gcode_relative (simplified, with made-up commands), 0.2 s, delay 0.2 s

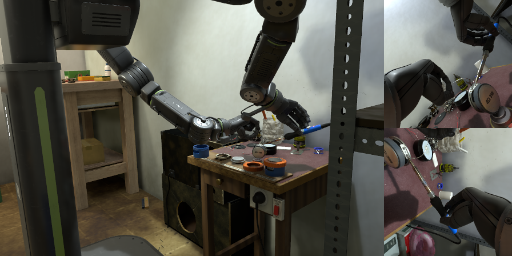R 530 -307 669, 31 -60 -74, 89 45 1, 10, tips 12 26 105, 17 50 105, 3 49 106, -10 43 102, -24 45 92. L 516 -155 638, 75 -19 -63, -62 12 -78, 0, tips 15 -34 91, 16 -42 92, 5 -37 56, -8 -35 50, -18 -34 45. Base. Camera -233 -819 858, 58 79 -19, 80 -60 -4

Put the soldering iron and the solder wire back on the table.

T1 G91 G1 X7.6 Y-2.1 Z5.8 A0.1 B0.1 C2.5 S0.0
T2 G91 G1 X-0.4 Y2.5 Z4.5 A-0.9 B2.4 C1.5 S0.5
